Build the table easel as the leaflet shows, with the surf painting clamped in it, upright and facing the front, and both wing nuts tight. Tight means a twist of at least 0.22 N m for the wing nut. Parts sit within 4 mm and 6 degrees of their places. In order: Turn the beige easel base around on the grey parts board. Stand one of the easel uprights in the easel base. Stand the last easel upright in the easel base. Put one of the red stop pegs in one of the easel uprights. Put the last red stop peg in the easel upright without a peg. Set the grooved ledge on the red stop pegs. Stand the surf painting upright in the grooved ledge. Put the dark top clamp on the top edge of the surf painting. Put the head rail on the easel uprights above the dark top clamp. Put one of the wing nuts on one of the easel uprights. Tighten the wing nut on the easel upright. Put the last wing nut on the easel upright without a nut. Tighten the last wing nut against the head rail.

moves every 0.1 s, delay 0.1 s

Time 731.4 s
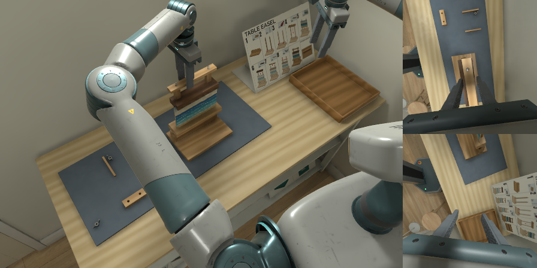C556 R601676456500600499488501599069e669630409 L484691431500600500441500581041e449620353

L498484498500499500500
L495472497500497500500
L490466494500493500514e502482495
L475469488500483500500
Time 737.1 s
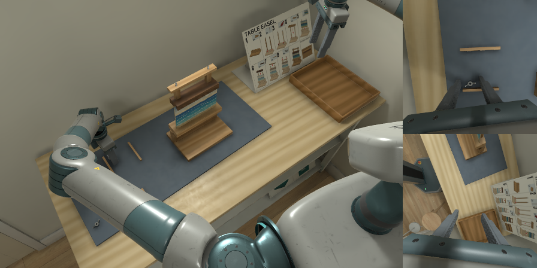C556 R601676456500600500488500599069e669630409 L403767400500600500567500426055e421658327

L501499499500500500460
L501499499500500500490
L501498499500500500490
L501498499500500500490
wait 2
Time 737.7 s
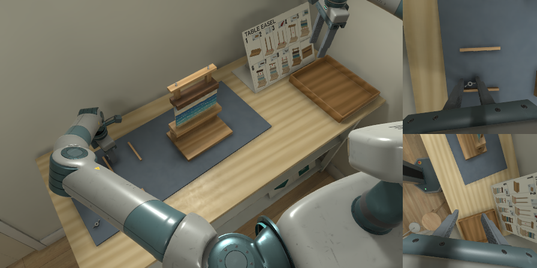C556 R601676456500600500488500599069e669630409 L403767400500600500567500426036e421658327

hold
L500499499
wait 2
L501495498
L501490498
L500481498
L500472498
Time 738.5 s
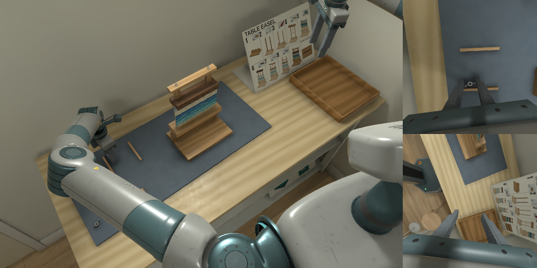C556 R601676456500600499488501599069e669630409 L403766400500600500567500426036e421657327

L500460494500501500500
L500451489500502500500
L500441482500504500500
L499434476500505500500e487459470
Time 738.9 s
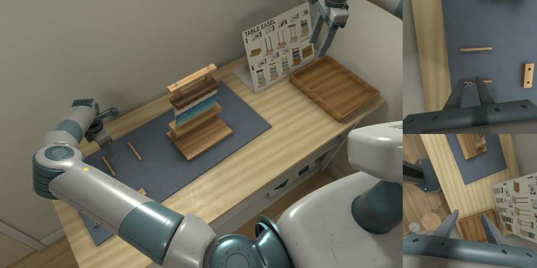C556 R601676456500600499488501599069e669630409 L403752398500600500566500425036e418649322

L500429472500507500500
L502428472499507500500
L509432479499507500500
L519438489499507500500
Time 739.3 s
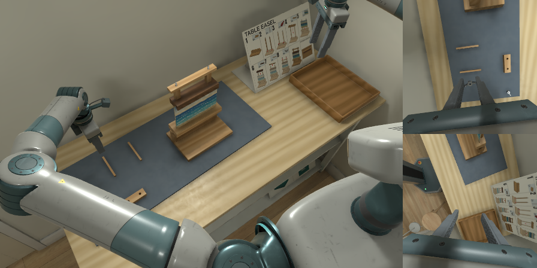C556 R601676456500600500488501599069e669630409 L403727389499600501560502420036e413634308

L533447503499507500500
L546454516499507500500
L557461526499507500500
L562465530499507500500e521477536
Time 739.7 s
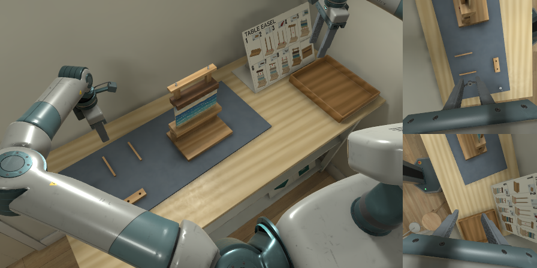C556 R601676456500600500488500599069e669630409 L415709391499600501553501415036e413625305

L564466532500508500500e525476540
L564466532500507500500
L564466533501507500500
L565467533500507499500
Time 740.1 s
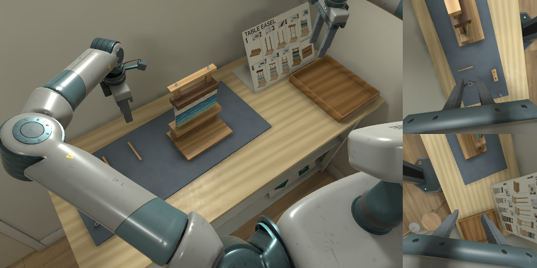C556 R601676456500600499488501599069e669630409 L437697402498600500545501411036e421616317

L564467533500507499500
L564467533500507500500
L564467533501507500500
L562468532501507500500
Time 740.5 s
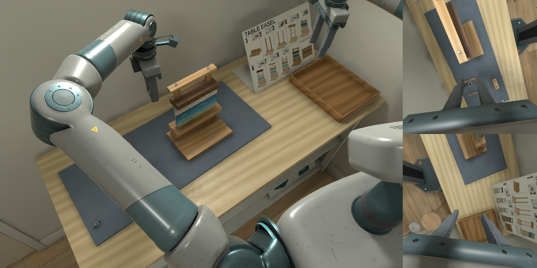C556 R601676456500600500488500599069e669630409 L460686415498600500538501407036e433610332

L557472529501507500500e543488536
L547480524501506500500e539492532
L532494516
L516506508500502500500
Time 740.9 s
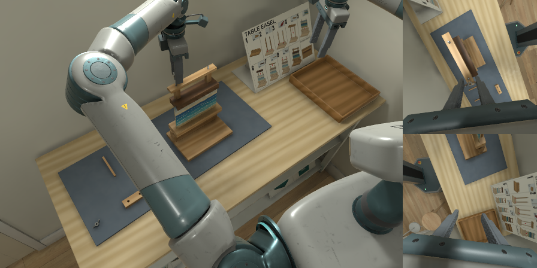C556 R601676456500600500488500599069e669630409 L479677425498600501530501405036e448604344

L505511502
L500510499
hold
L500502498501500500500
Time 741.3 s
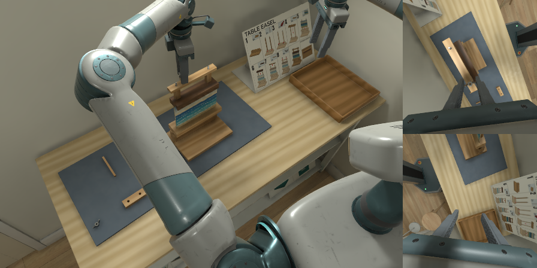C556 R601676456500600499488501599069e669630409 L482680427498600500529501404036e451606347

hold
hold
hold
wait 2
L498499498
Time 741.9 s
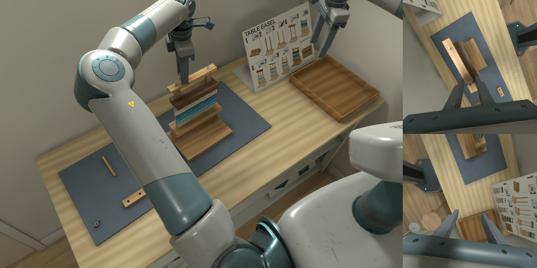C556 R601676456500600499488501599069e669630409 L482681427498600501529502404036e450606347

hold
L498499498
hold
hold
hold
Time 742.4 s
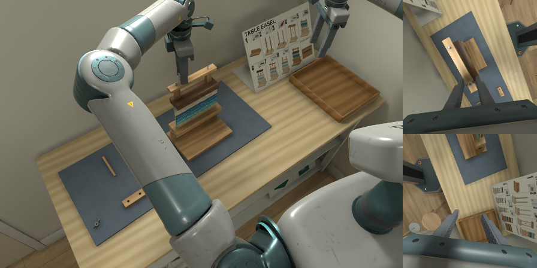C556 R601676456500600499488501599069e669630409 L482681427498600501529502404036e450606347

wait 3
L499500498
L498500497
L496500497
L495500497
L494501497500499500500
L493502497
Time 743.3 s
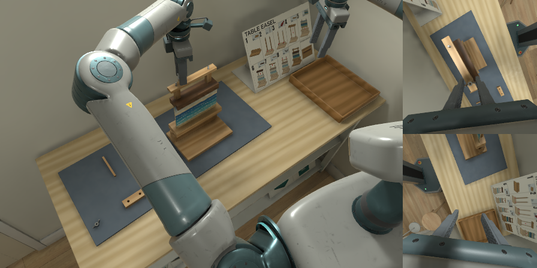C556 R601676456500600499488501599069e669630409 L481681426498600501529502404036e449606346

L493502497
L494501497500500499500
L494501496
L495502497
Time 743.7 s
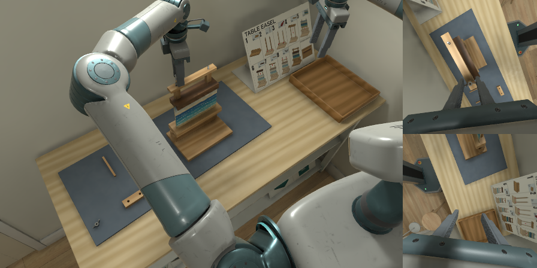C556 R601676456500600499488501599069e669630409 L479682426498600501529501404036e448607346

L496502497
L498503498
L499503498
L500504498
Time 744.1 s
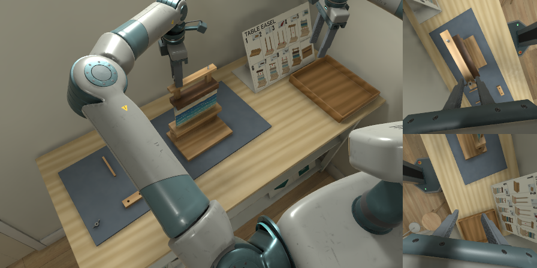C556 R601676456500600499488501599069e669630409 L477683426499600501529501404036e447607345

L500504498
L499505499
L499505499
L499504499
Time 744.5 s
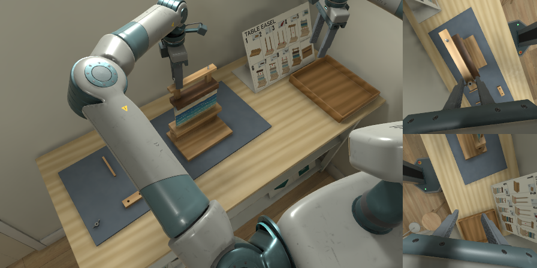C556 R601676456500600499488501599069e669630409 L477685426499600501529501404036e447608345

L500502498
hold
L500500498
hold
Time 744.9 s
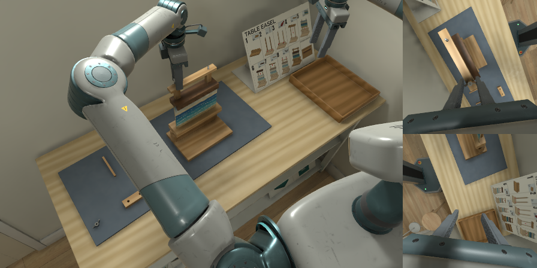C556 R601676456500600499488501599069e669630409 L477686426499600501529501404036e447609346

hold
L499500498500499500518
hold
hold
L500499499
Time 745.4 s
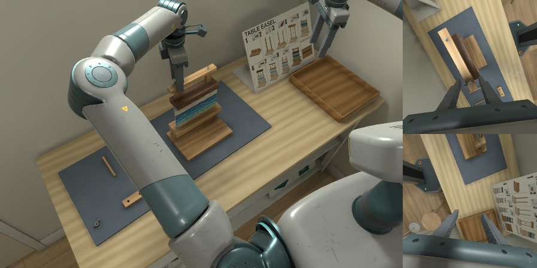C556 R601676456500600499488501599069e669630409 L477686425499600501530501405054e447609346

L499499499500504500500
L496498498501511500500
L495498498501524500500
L496499498500539500500
L498500498499551500500
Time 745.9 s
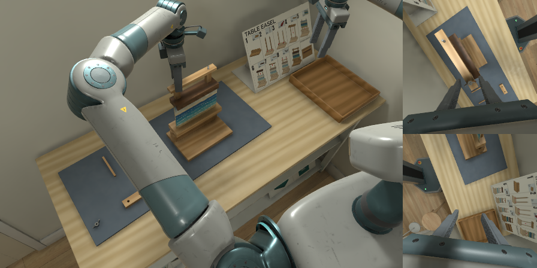C556 R601676456500600499488501599069e669630409 L476686426499600501518502402054e446610345

L499500498499557500500
L499499498500554500500
L500499498500546500500e499507502
L500499498500532501460
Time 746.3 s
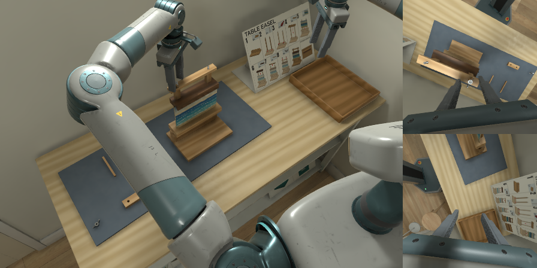C556 R601676456500600499488501599069e669630409 L476686425499600501455501411054e444614345

L500499498500517501460
L500499499500506500460
L500499499500501500484
hold
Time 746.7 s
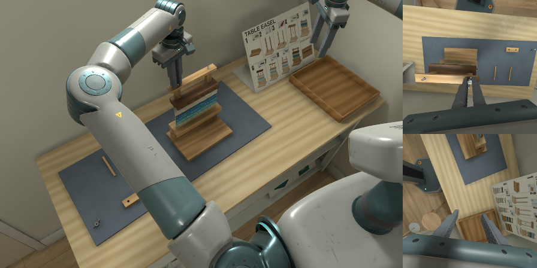C556 R601676456500600500488500599069e669630409 L476686425499600501432500427012e444614345

hold
hold
hold
L499499498500523500500
L499500498500547500500
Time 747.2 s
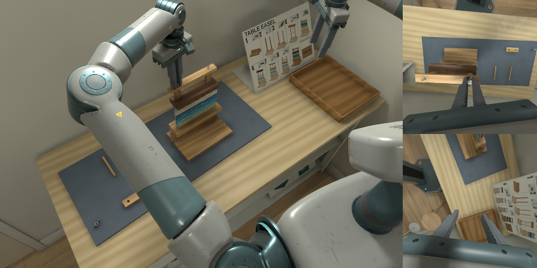C556 R601676456500600499488501599069e669630409 L476686425499600501432500427012e444614346

L499500498500563500500
L499500498500567500500
L500500498500568501500
L500500499500568501500
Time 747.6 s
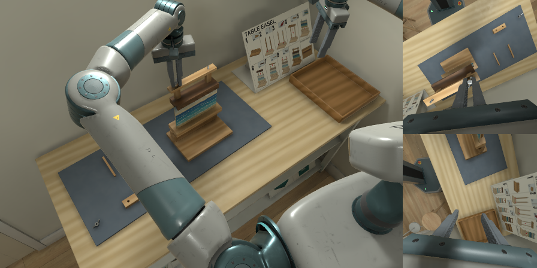C556 R601676456500600499488501599069e669630409 L476686425499600501402499483012e442618346

L500500499499568501500e501509504
L499500499499568501500
L500500498499568501500
L500500498500568501500
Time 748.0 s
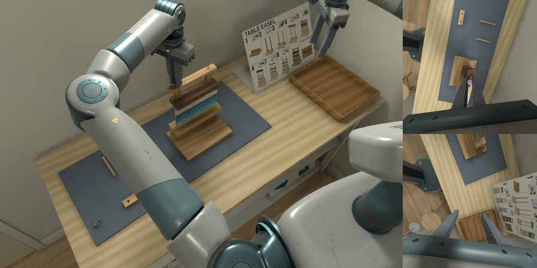C556 R601676456500600500488500599069e669630409 L476686425499600501421498561012e442620346

L500500498500568500500
L499500499499569500500
L499500499499569501500e502507504
L500500499499568501500
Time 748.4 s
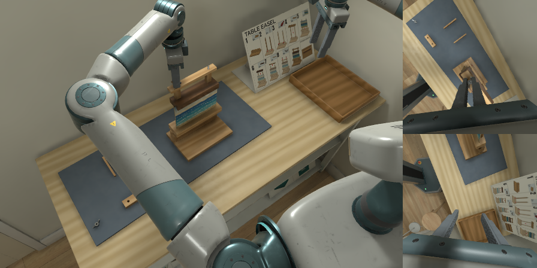C556 R601676456500600499488501599069e669630409 L476686425499600501493499600012e441624347

L500500498500568501500
L500500498500568501500
L499500498500568501500
L499500498499568501500
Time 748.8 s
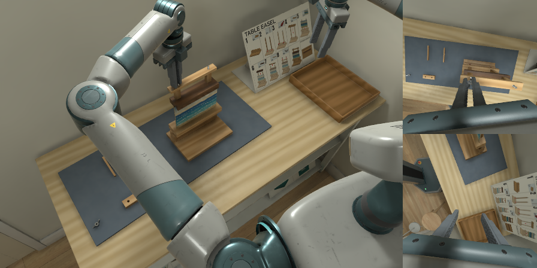C556 R601676456500600500488500599069e669630409 L476686425499600501569499572012e440626347

L500500498499568501500
L500500499500565501500e503504504
L500500499500548501500
L500500499500528500500
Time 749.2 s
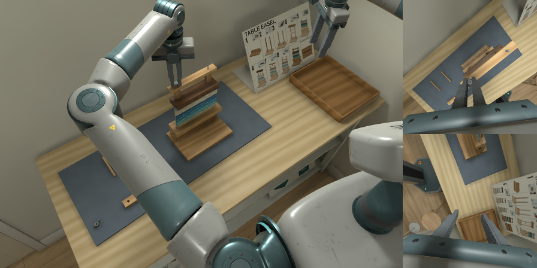C556 R601676456500600499488501599069e669630409 L476686425499600501600501498012e440628347

hold
L500500498500504500500
hold
hold
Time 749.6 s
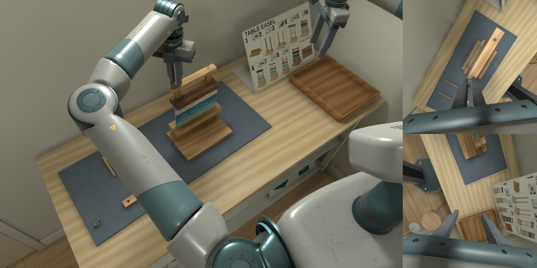C556 R601676456500600499488501599069e669630409 L476686425499600501596501473012e440628348

hold
L499499499500477500540
L499498499501456499540
L500498499501440499528
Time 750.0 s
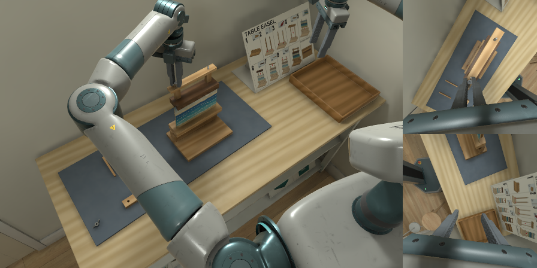C556 R601676456500600499488501599069e669630409 L476686425499600501598501478026e440628348

L500498498501437499500
L500499498500436499500
L500499498500436499500e503493500
L500499498501436499500
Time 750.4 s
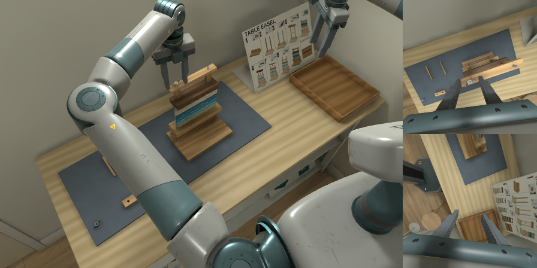C556 R601676456500600499488501599069e669630409 L476686425499600501586500551054e440627347

L499498498501436499500
L499499498501436499500
L499499499501436499500
L500499499501436499500
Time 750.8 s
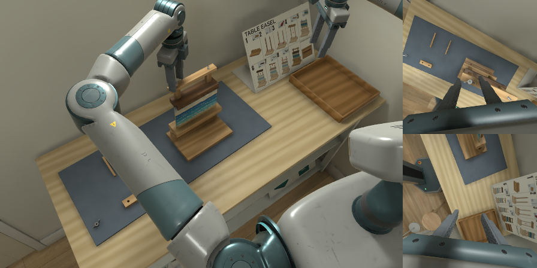C556 R601676456500600499488501599069e669630409 L476686425499600501525499597054e441624347

L500499499501436499500
L500499498500436499500e504493501
L500499498500436499500
L500498498501436499500
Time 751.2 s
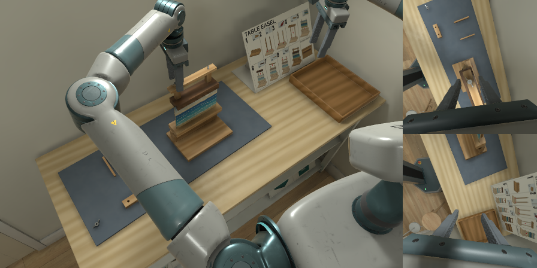C556 R601676456500600499488501599069e669630409 L476686425499600501449499586054e441622347

L499499498501436499500
L499499498501437499500
L499499498501437499500e505491501
L500499499501436499500
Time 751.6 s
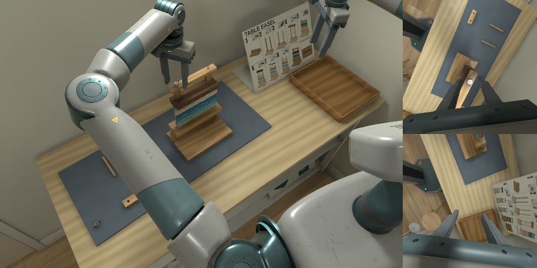C556 R601676456500600499488501599069e669630409 L476686425499600501403499525054e442619346

L500499498501436499500
L500499499501436499500
L499499498500436499500
L499500498500436499500
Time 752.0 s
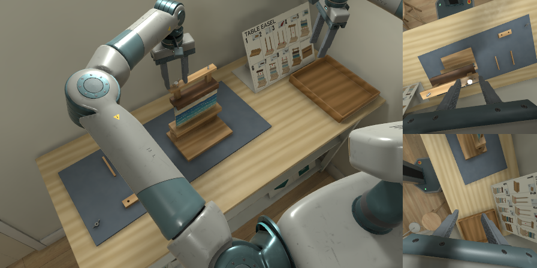C556 R601676456500600499488501599069e669630409 L476686425499600502414500449054e443616345

L499499499500439499500
L500499499500451500500
L500499498500465500500
L500499498500475500500
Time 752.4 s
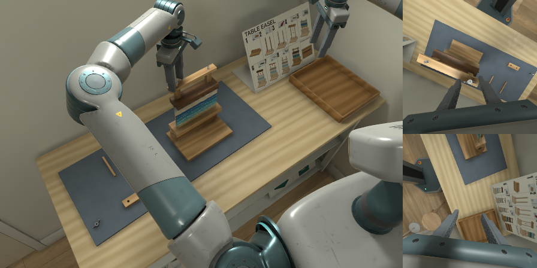C556 R601676456500600499488501599069e669630409 L476686426499600501471501404054e444613345

L500499498501478500500e504496502
L500499498501479500500
L499499498501480500460
L499499498500487500460
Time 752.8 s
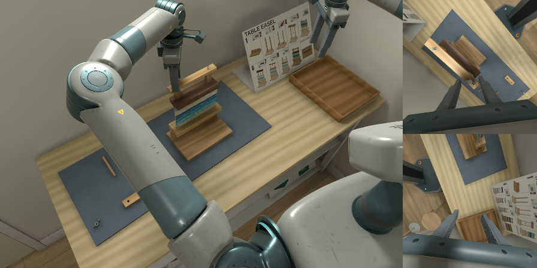C556 R601676456500600499488501599069e669630409 L476686425499600501500501400054e445611345

L499499499500499500463
L500499499500522500500
L500499498500545500500
L500500498499560500500
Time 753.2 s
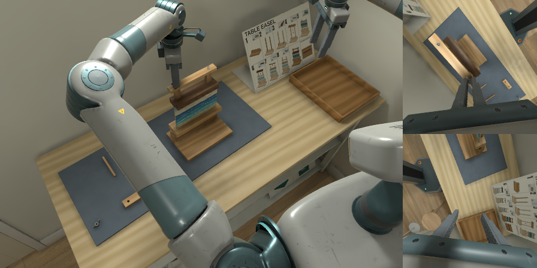C556 R601676456500600499488501599069e669630409 L476686425499600501503501400013e445611345

L500500498499564501500
L500500498500552501500
L500500498500538500500e500506503
L499500498500527500500
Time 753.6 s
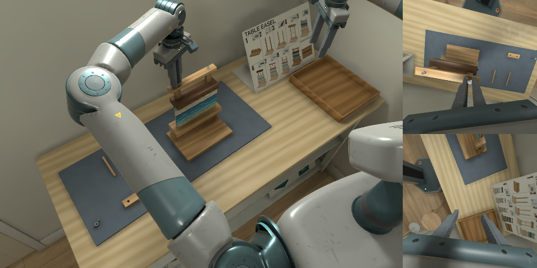C556 R601676456500600499488501599069e669630409 L476686425499600501437500422012e443615345

L499500499500523500500
L499500499500523500500
L499500499500525500500
L500500498500538500500
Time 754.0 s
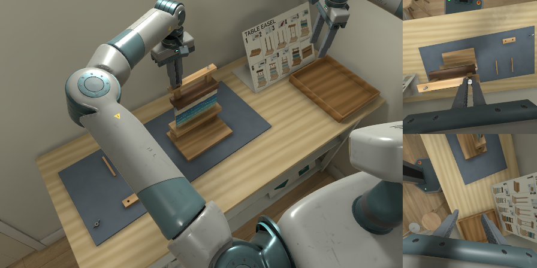C556 R601676456500600500488500599069e669630409 L476686425499600501416500446012e443616346

L500500498500552501500
L500500498500563501500
L499500499499567501500
L499500498499568501500e501510505
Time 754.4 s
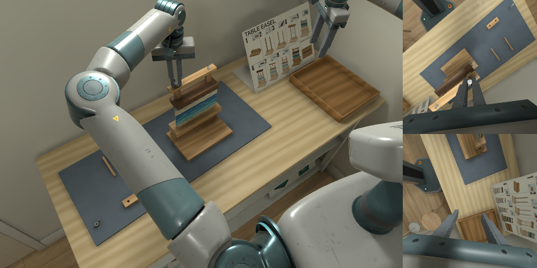C556 R601676456500600499488501599069e669630409 L476686425499600501400499500012e442618346

L499500498500568501500
L500500498500568501500
L500500498499569501500
L500500499499569501500
